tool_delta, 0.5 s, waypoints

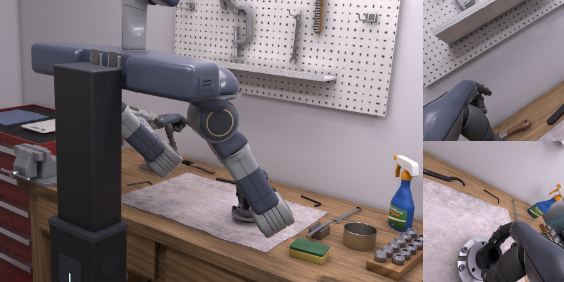R 147 602 1597, -1 100 1, 90 1 45, 47, tips 14 15 125, 24 77 126, 7 77 126, -9 40 66, -21 39 59. L -80 516 1980, 52 78 33, -55 61 -57, 69, tips 15 10 123, 15 -104 124, 6 -43 75, -10 -41 67, -21 -39 59. Base. Camera 677, 1 26 97, 100 -4 0

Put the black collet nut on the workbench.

R500498501501498406479t504540488i498481496m499481493r500500496l501500497 L500500500499500500501t500500500i500500500m500500500l500500500 B500500500
